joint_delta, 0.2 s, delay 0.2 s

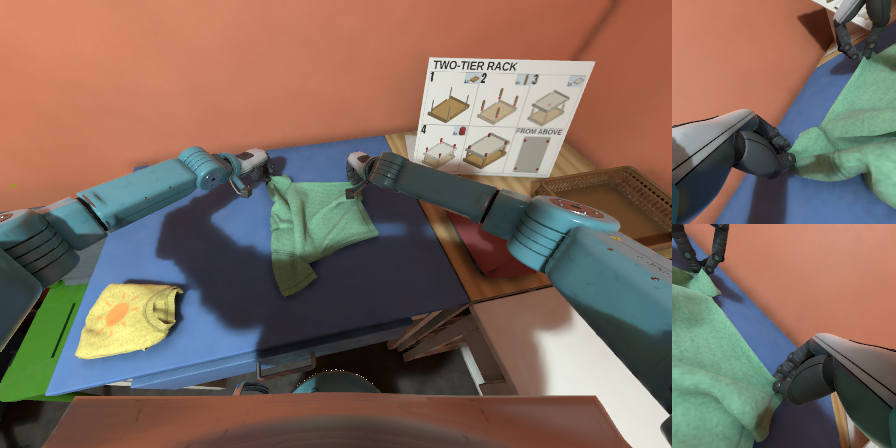R joints 70 18 -81 69 23 -41 55, 667 -52 805, 24 8 -97, 92 30 26, 0, tips 15 44 122, 22 53 125, 5 52 124. L joints 68 38 -77 73 50 -26 23, 670 199 813, 25 -11 -96, -88 39 -28, 0, tips 19 -47 121, 21 -58 126, 4 -48 122. Torso joints 271. Base. Head 0 55. Camera 155 0 1315, 57 0 -82, 0 -100 0

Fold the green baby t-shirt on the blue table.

R518508482494562534439500t504528485i497479489m500491496 L501498499497502501498501t497510502i500500498m500488502 B500500500 E500500
